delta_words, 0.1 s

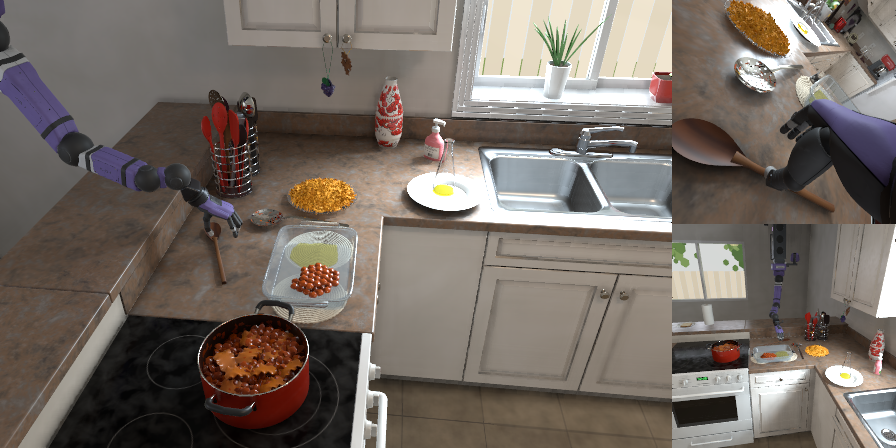R -352 976 1429, -4 100 -2, 98 5 21, 56, tips 15 12 122, 21 83 123, 4 83 123, -12 83 119, -28 84 106. Base. Camera 1032, 0 55 83, 100 0 0

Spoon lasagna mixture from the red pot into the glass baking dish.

R right 1 up 1 near 4 tipaway 2 tipright 2 open 1t500500500i500501500m500500500r500500500l500499500 B500500500
